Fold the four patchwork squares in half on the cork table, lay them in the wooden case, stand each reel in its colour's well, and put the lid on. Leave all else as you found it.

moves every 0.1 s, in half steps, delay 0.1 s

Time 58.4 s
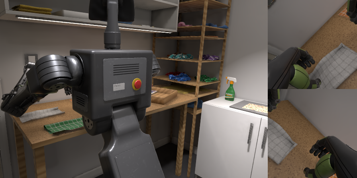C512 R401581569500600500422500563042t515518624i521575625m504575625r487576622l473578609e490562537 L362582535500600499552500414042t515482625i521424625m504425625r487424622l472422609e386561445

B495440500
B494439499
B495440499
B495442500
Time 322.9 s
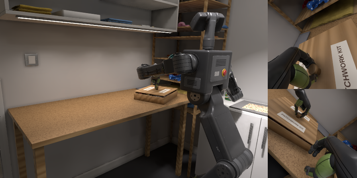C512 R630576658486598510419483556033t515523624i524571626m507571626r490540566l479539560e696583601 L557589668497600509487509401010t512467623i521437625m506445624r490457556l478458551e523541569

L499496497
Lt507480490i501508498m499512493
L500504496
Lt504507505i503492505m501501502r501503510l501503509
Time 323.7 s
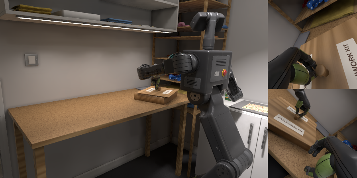C512 R630576658486598510419483556033t515523624i524571626m507571626r490540566l479539560e696583602 L557589668497600509488509401000t515460624i524446626m506448625r490460566l479461559e523541570

L496496495t500523500i500481500m500481500
L495498492i500484500m500482500
L495498492498500499500i500488500m500489500
L498498492497498498500m500494500
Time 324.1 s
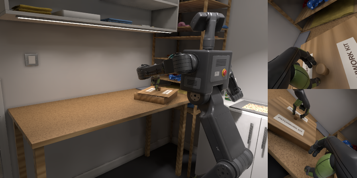C512 R630576658486598510419483556033t515523624i524571626m507571626r490540566l479539560e696583602 L557589667497600509488508401037t515481625i524429626m506428626r490460566l478461559e522541569

L500496493495498497500t500501500
L502498494494498498500
L500498493
L500498493497500498500
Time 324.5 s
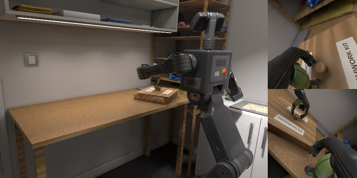C512 R630576658486598510419483556033t515523624i524571626m507571626r490540566l479539560e696582602 L557589666498600505490505401044t515483624i524424626m506424625r490460566l478461559e523541569

L498498492497498498500
L500498493496498500500
L500498493496498500500
L502496494497500498500
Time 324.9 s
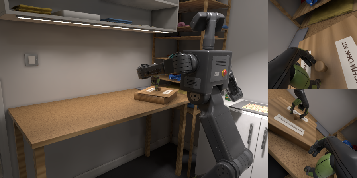C512 R630575658486598510419483556033t515523624i524571626m507571626r490540566l479539560e696583602 L556589665499600502491502400044t515483624i524424626m506424625r490460566l478461559e523541570

L502496494498500499500
L503498495
L505498496
L512498496
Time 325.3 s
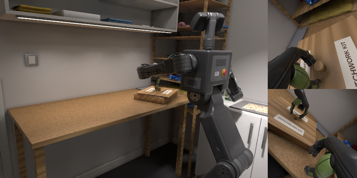C512 R630576658486598510419483556033t515523624i524571626m507571626r490540566l479539560e696583602 L557589664500600500491500400044t515483624i524424626m506424625r490460566l478461559e523540570

L515498495
L518498495
L518498495
L515498495
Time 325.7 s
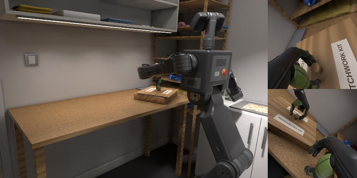C512 R630576658486598510419483556033t515523624i524571626m507571626r490540566l479539560e696583602 L560589664500600500491500400044t515483624i524424626m506424625r490460566l478461559e524541570

L512498496e503488507
hold
hold
hold
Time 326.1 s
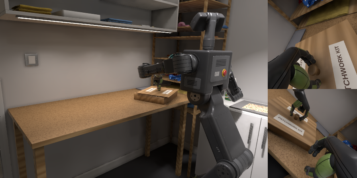C512 R630576658486598510419483556033t515523624i524571626m507571626r490540566l479539560e696583602 L562589664500600500491500400044t515483624i524424626m506424625r490460566l478461559e524539571

Lt500491500i500510500m500509500
Lt500487500i500513500m500512500
Lt500487500i500514500m500513500
Lt500497499i500503499m500502499
Lt501491498i499506498m500504498r500499498l501500499
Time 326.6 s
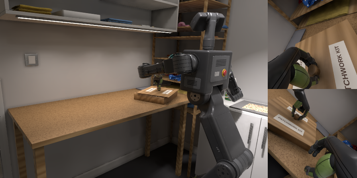C512 R630575658486598510419483556033t515523624i524571626m507571626r490540566l479539560e696583602 L562589664500600500491500400020t515471625i524436626m506436626r490460566l478461559e524539571

Lt501488496i499507497m500505497r500500497l501500497
Lt501492498i499505499m500504499
Lr500500497
Lt501493499i499506499m500502500r500500497l500500498
Lt501491498i499507498m500503499l500500498
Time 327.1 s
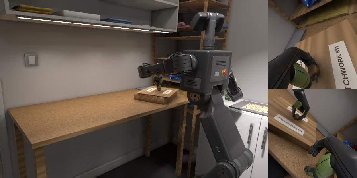C512 R630576658486598510419483556033t515523624i524571626m507571626r490540566l479539560e696583602 L562590664500600500491500400017t515469623i524437625m506438624r491460563l479461557e524539571

Lt501490497r500500497l501499498
Lt501489497i499508498m500504499r500500497l501499498
Ll500499498
Lr499499497l500500498
hold
Ll500499498
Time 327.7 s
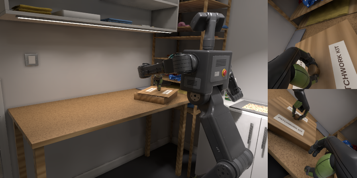C512 R630576658486598510419483556033t515523624i524571626m507571626r490540566l479539560e696583602 L562590664500600501491501400016t515469624i524437625m506439624r490460558l479460552e524539571

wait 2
L501494498r500498499
L501490498
L499486497
L499484497t501488496m500505498e500482504
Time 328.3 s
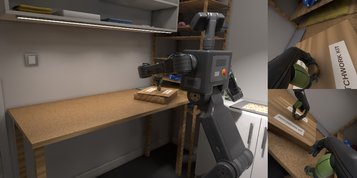C512 R630576658486598510419483556033t515523624i524571626m507571626r490540566l479539560e696583602 L562589664500600500491500400016t515468624i524437626m506438625r490458556l478459551e524539571

L497486501t501487496i498509497m500506498r500499500e500478504
L494488501500502500500t502485495i498510496m500507497e501480506
L493488503500504500500t502484495i498511496e502488504
L491490504500504500500e504494505
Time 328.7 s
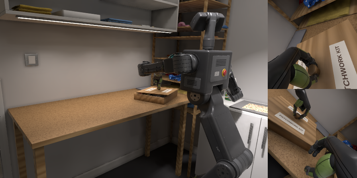C512 R630576658486598510419483556033t515523624i524571626m507571626r490540566l479539560e696582601 L562588664500600500490500400015t515468624i524437625m507439625r490457556l478459551e524536572

L491494504501504498500e504498505
L492494505
L492494505500502500500
L491494504500504500500
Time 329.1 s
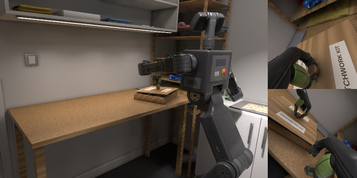C512 R630575658486598510419483556033t515523624i524571626m507571626r490540566l479539560e696582601 L560587666500600500488500401015t515468624i524437625m507439625r490457556l478459551e524535572

L492494502
L492496502500502500500
L496498500
L498498499
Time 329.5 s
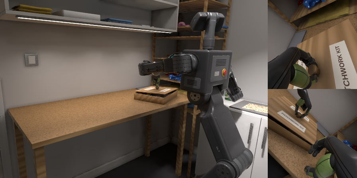C512 R630576658486598510419483556033t515523624i524571626m507571626r490540566l479539560e696582601 L558587667500600500485500401015t515468624i524437625m507439625r490457556l478459551e525535572

hold
hold
L500494496
hold
hold
